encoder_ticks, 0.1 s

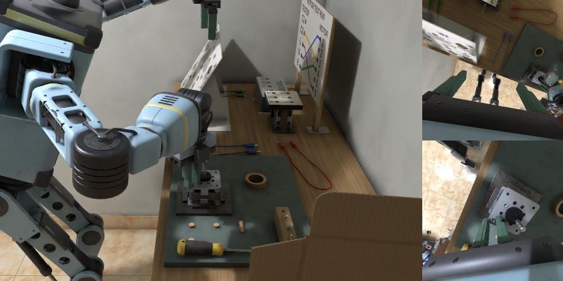R joints 97 71 -80 128 83 -88 -66, 381 -317 98, 0 1 -100, 85 53 1, 16. L joints 130 13 -71 80 -77 115 -108, 482 46 376, 0 0 -100, 0 -100 0, 110. Torso joints 435. Base. Camera 232 -1248 734, 18 86 -48, 98 -19 3
3150,2861,1142,3505,2988,1043,1300,16,3521,2199,1244,2961,1168,3352,824,110,435,0,0,2048

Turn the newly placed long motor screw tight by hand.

3143,2860,1147,3506,2983,1042,989,16,3521,2199,1243,2961,1167,3352,824,110,435,0,0,2048
